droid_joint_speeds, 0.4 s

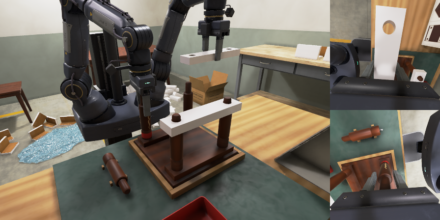R joints -64 32 -48 97 5 68 115, 414 -58 176, 0 0 -100, -99 13 0, 48. L joints -3 9 13 82 -22 95 -75, 415 234 311, 0 0 -100, 100 -1 0, 54. Torso joints 523. Base. Camera 953 -308 458, -77 47 -44, 54 84 -3

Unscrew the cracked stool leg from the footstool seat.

[-0.19, 0.14, -0.33, 0.00, 0.23, 0.03, 1.10, 0.78, 0.00, 0.00, 0.00, 0.00, 0.00, 0.00, 0.00, 0.55, 0.001, 0.000, 0.000, 0.000]
